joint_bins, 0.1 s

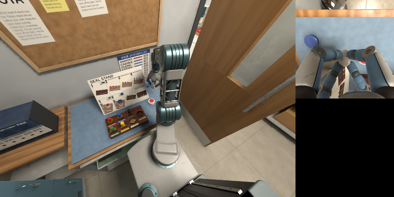R joints 30 -12 10 117 -2 50 -153, 537 -185 147, 7 0 -100, -72 69 -5, 20, tips 0 -20 156, 19 0 157, 0 20 157, -20 0 157. Torso joints 585. Base. Head -26 52. Camera 8 130 750, 55 -27 -79, -44 -90 0

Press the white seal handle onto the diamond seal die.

125 125 115 142 128 128 135 9 128 128 128 128 128 128 128 128 128 128 128 128 128 128 128 128 128 128
